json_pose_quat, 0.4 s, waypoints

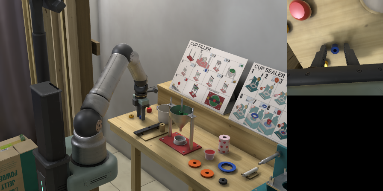R 551 328 15, 0 0 -100, -14 -99 0, 38. Camera -679 -1346 1075, 55 73 -41, 80 -60 0
{"arm": {"position": [0.551, 0.328, 0.015], "rotation": [0.001, -0.997, 0.071, -0.002], "gripper": 0.038}}

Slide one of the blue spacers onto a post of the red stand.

{"arm": {"rotation": [0.002, -0.997, 0.073, -0.001], "gripper": 0.000}}
